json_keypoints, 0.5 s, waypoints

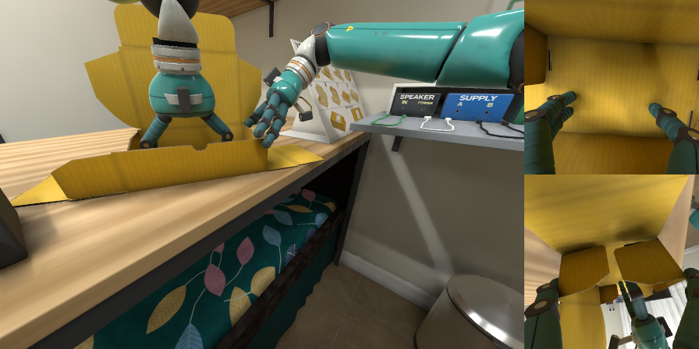R 572 -27 894, -18 68 -71, -98 -15 10, 126, tips 0 -76 144, 12 97 133, -12 101 130. L 519 76 859, 17 6 -98, 25 -97 -2, 103, tips 0 61 144, 12 -57 147, -12 -62 145. Base. Head -7 25. Camera 191 -12 979, 90 -11 -42, -12 -99 0
{"right": {"points": [592.8, -109.1, 979.3, 643.5, -15.8, 887.2, 499.8, -38.2, 901.4], "thumb": [0.0, -75.8, 144.2], "index": [11.5, 97.1, 132.7], "middle": [-11.5, 101.0, 129.7]}, "left": {"points": [498.6, 68.2, 976.8, 534.9, 16.0, 857.7, 503.9, 135.5, 859.9], "thumb": [0.0, 61.3, 144.4], "index": [11.5, -56.6, 146.9], "middle": [-11.5, -61.9, 145.3]}, "base": [0.0, 0.0, 0.000], "head": [-0.122, 0.435]}

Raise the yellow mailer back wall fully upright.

{"right": {"points": [586.4, -100.6, 975.2, 640.8, -5.7, 887.1, 496.9, -30.4, 892.7], "thumb": [0.0, -66.9, 147.5], "index": [11.5, 92.7, 135.9], "middle": [-11.5, 100.9, 129.8]}, "left": {"points": [500.2, 69.3, 963.0, 533.4, 27.5, 842.8, 506.2, 131.7, 847.4], "thumb": [0.0, 57.5, 145.5], "index": [11.5, -56.2, 146.7], "middle": [-11.5, -56.5, 146.7]}, "head": [-0.124, 0.434]}
